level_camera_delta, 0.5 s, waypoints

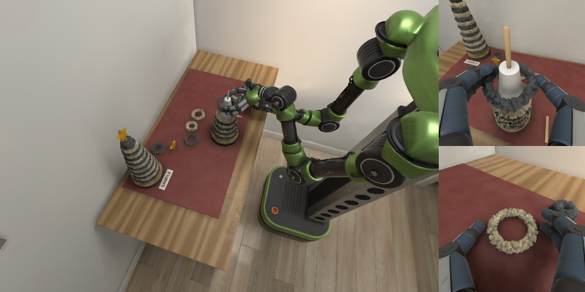R 135 921 894, -28 44 85, 93 -11 36, 91, tips 0 -54 146, 12 54 147, -12 54 147. L 58 698 623, -90 44 -2, 3 10 99, 73, tips 0 46 145, 12 -38 147, -12 -51 147. Base. Camera 1771, 3 86 50, 100 -3 0

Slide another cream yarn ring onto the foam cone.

R500504501500500500472t500513500i500490500m500489500 L500552500500500500499t500501500i500499500m500499500 B500500500
